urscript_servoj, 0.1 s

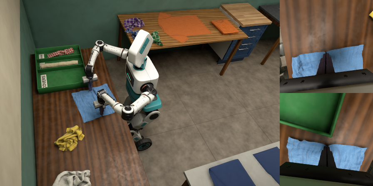R joints 96 37 -99 102 94 -84 -33, 460 -153 27, 1 0 -100, -99 -12 -1, 1. L joints 104 37 -107 110 97 -79 -13, 425 144 28, 1 1 -100, 99 12 1, 2. Torso joints 263. Base. Camera 686 1254 1606, -31 -59 -74, -93 34 12
servoj([1.6830, 0.6492, -1.7199, 1.7737, 1.6338, -1.4660, -0.5762]) # right
rq_move(252) # right
servoj([1.8141, 0.6489, -1.8663, 1.9149, 1.6922, -1.3703, -0.2273]) # left
rq_move(252) # left
set_torso([0.263])
set_base([0.000, 0.000, 0.0000])

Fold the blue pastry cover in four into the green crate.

servoj([1.7156, 0.6482, -1.6917, 1.7661, 1.6580, -1.5014, -0.5840]) # right
rq_move(255) # right
servoj([1.8523, 0.6554, -1.8379, 1.9240, 1.7119, -1.4055, -0.2147]) # left
rq_move(255) # left
